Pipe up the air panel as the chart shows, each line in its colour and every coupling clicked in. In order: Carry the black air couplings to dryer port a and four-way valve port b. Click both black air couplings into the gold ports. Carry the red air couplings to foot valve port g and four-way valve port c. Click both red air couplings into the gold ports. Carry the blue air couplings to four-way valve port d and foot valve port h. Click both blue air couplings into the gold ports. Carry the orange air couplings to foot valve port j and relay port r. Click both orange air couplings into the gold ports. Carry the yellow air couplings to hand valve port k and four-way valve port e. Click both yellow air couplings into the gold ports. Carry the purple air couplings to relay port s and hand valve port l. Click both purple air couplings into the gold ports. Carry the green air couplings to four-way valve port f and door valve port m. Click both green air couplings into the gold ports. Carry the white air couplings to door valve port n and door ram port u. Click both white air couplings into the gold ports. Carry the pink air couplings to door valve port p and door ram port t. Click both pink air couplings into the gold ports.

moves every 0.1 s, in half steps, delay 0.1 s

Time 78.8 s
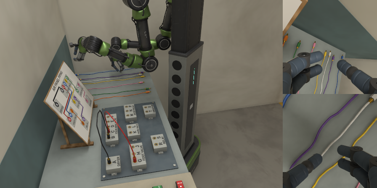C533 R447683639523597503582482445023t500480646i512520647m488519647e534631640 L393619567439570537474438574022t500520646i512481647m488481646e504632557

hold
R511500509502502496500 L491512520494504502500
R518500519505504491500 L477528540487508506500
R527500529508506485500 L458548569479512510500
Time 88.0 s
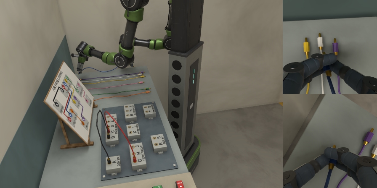C533 R468684668531595506566483427000t500491644i512500643m488515647e549633643 L373674629465593505501495600000t500508644i512501643m488485647e468629566

R473494471487492529500 L581444391524476475500t500481489m500526487
R470496470489492527500 L585442395522476479500
R467496470488490526500 L589442397521476482500t500481490i500510494
R465496467488490523500 L594440403520474483500
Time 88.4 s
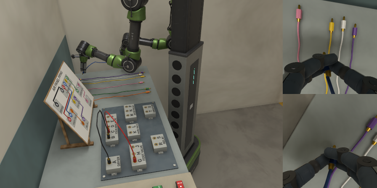C533 R463683663515599500572489432000t500491644i512500643m488515647e554633643 L386666612477596514486482597000t500507643i512503642m488485647e481632557

R461494465490490522500 L599440407518474485500
R461492465490490519500 L597442419514476486500
R465490467493490516500 L588450434511480488500
R474490475495492512500 L567462455506486492500
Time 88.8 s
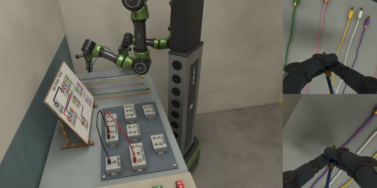C533 R457682657503600495577495436000t500491644i512500643m488515647e555633643 L401656598483596522471474592000t500507643i512503642m488484647e497633552

R484494484t500507498m500485494 L541478474503492495500
hold
R499498498498500501500 Lt500487494i500506497m500523490
Lt500493497i500502499m500519492
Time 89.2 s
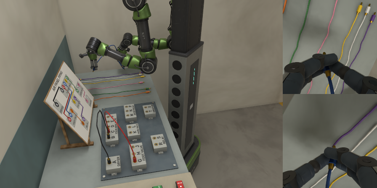C533 R453681654498600493579497439000t500491644i512500643m488515647e554633643 L409652592485596524464472589000t500507643i512503642m488485647e505632551

Lt500496499i500499500m500516493
L502498499
Lt500494498i500501500
hold
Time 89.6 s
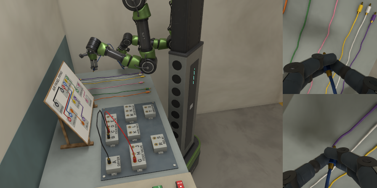C533 R453681654498600492579497439000t500491644i512500643m488515647e554633643 L409652592485596524464472589000t500509644i512501643m488485647e505632551

hold
hold
B500500501
B499502507
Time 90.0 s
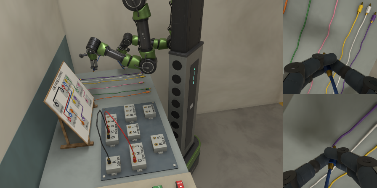C533 R453681654498600492579497439000t500491644i512500643m488515647e554633643 L409652592485596524464472589000t500509645i512501643m488485646e504632551

B497505518
B495508531
Lt500492497m500515494 B492511543
R501498494 B490513553
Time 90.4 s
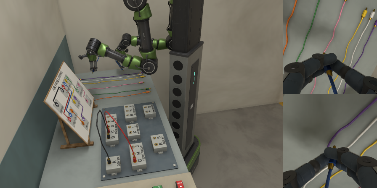C533 R451681651498600492581497442000t500491644i512500643m488515647e551633641 L409651587484596523461473588000t500509645i512501643m488485646e506632547

B489515562
B488517570
B487519576
B486519579
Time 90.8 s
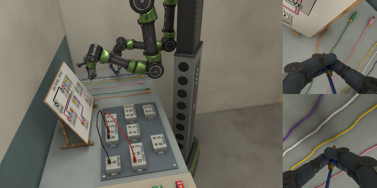C533 R441681624500600492591497458000t500491644i512500643m488515647e542633635 L412651553480596520445472579000t500509645i512501643m488485646e514632535

B485519580
B485519580
B486519578
B487518573
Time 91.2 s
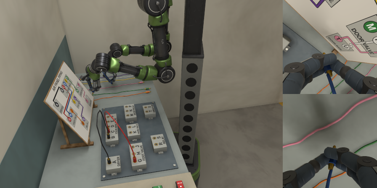C533 R435681590502600492598497480000t500491644i512500643m488515647e531633624 L423652515476596515428472564000t500509645i512501643m488485646e527632520

B488516566
B490514558
B492512548
B494509537
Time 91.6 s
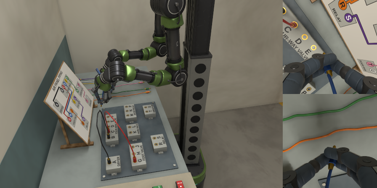C533 R437681561503600493600497499000t500491644i512500643m488515647e524633613 L440652485474596510417472549000t500509645i512501643m488485646e540632510

B496506525
B498503513
hold
hold
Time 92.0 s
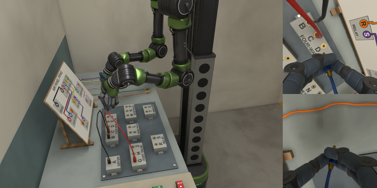C533 R439681549504600493600497508000t500491644i512500643m488515647e522633608 L449652474473596508414472542000t500509645i512501643m488485646e546632507

hold
hold
hold
hold
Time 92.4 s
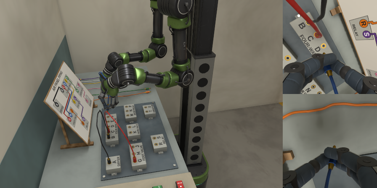C533 R439681550504600493600497507000t500491644i512500643m488515647e522633609 L448652474473596508414472542000t500509645i512501643m488485646e546632507

hold
hold
R499494480494496502500 L524496488506492501500
R498486454485492504500 L549494472513484500500
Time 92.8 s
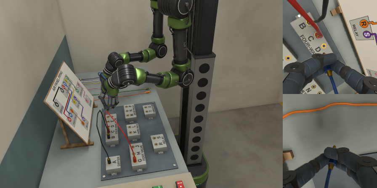C533 R439681550504600493600497508000t500491644i512500643m488515647e522633609 L448652474473596508414472542000t500509645i512501643m488485646e546632507

R499478420476486509500 L584496451520474499500
R501472395471482512500 L606504437524466498500
R504470380468480511500 L614518431527462495500
R506472370468478511500 L614532431530460496500t500489495i500503498m500517493
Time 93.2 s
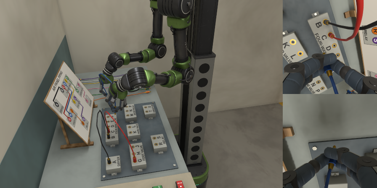C533 R439678537500598481599503515000t500491644i512500643m488515647e521633607 L461651466472595514409469526000t500509645i512501643m488485646e548631513

R509476367468478511500t500511495i500496498m500483493 L603546430530460496500t500486494i500505497m500519492
R509480365469476510500t500513494i500494498m500481492 L593556427531460497500t500484492i500507496m500521491
R514486363471476509500t500515492i500493496m500479490 L578564419531460497500t500482491i500509495m500523490
R515490362472476507500t500517491i500491496m500477490 L566572411531460497500t500480489i500510494m500525488
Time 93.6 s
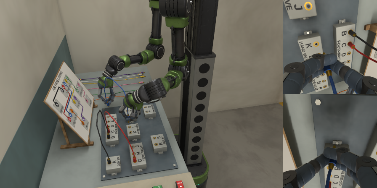C533 R439674515498594465596512526000t500491644i512499643m488515647e517633603 L477659455469592524405468500000t500508644i512502643m488485647e544631519

R518500362474478506500t500519489i500490494m500475488 L546574396533462496500t500480489i500511494m500526487
R519506367477478506500t500520489i500490494m500473487 L528574390531464497500
R517510387481482505500 L510562393527470495500m500527487
R515510409484484506500 L497548406520476496500
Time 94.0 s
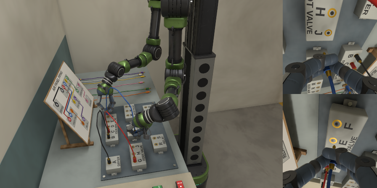C533 R442674493500588453591519536000t500492643i512497642m488515647e512631595 L483670439464587534407472475000t500507644i512504642m488485647e538632511

R511508439 L492530431515482496500
R508506462491492502500t500517491i500493496m500475488 L491518455
Rt500511495i500497498m500479491 L495508478503494497500t500478487m500523490
R503502495497498500500t500505499i500501501m500484494 Lt500482490i500506496m500519492
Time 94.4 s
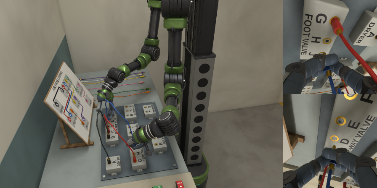C533 R443676482501585448589523540000t500492643i512497642m488515647e509630589 L482676428462585538410476464000t500507644i512504642m488485647e535633499

Lt500488494i500501499m500515495
Rt500507498 L500498500t500492496i500499500m500513495
Rt500508497m500485494 Lm500513495
hold
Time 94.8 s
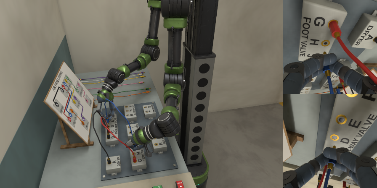C533 R443676482502585447589523540000t500490645i512499643m488514647e508630589 L482676427463585538410477463000t500507643i512501643m488484648e535633497

hold
hold
R501496504 L501498504
hold
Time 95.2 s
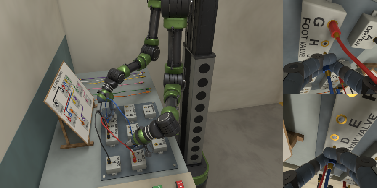C533 R443676482502585447589523540000t500490645i512499643m488514647e508630589 L482676427463585538410477463000t500507643i512501643m488484648e535633497

L501498504
hold
hold
hold
R498508501499502498500 L500506497509494505500
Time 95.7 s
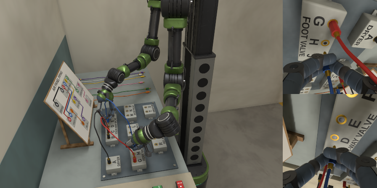C533 R443676482502585447589523540000t500490645i512499643m488514647e508630589 L482676427463585538410477463000t500507643i512501643m488484648e535633498

R497516503497504497500 L501516492518488509500
R494520502 L501522492518488509500
R497522503 L501524494
R500518503 L500520500
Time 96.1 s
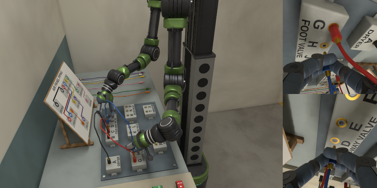C533 R443678482502584446589522539000t500490645i512499643m488514647e508630589 L481678426458580542413476457000t500507643i512501643m488484648e534633496

R503516503 L501516502
R503514503 L503512503
R501512502 L503512503
R501510502 L501512502
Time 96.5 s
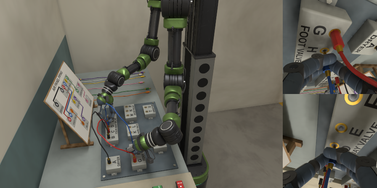C533 R443681482502584446590522538000t500490645i512499643m488514647e508630589 L481681426457580543413476456000t500507643i512501643m488484648e534633495

R501510502 L501510502
R501510504 L503508500
R501510507t500510495i500498499 L504508499t500490496i500503499m500515495
R502510506t500513494i500496498m500483493 L502510499t500487494i500505498m500517494
